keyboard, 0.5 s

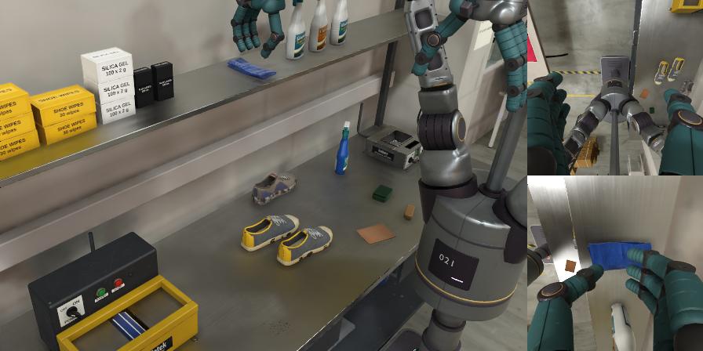R 6 574 1778, -9 99 9, -72 -13 68, 47, tips 0 -39 232, 37 36 235, 0 36 235, -37 36 235. L 477 415 1113, 0 100 0, -73 0 68, 202, tips 0 120 232, 37 -117 234, 0 -117 234, -37 -117 234. Camera 1373, 2 53 85, 100 -5 0

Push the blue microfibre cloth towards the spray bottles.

R> d15 f27 w22 i6 j7 x1 L> d1 w1
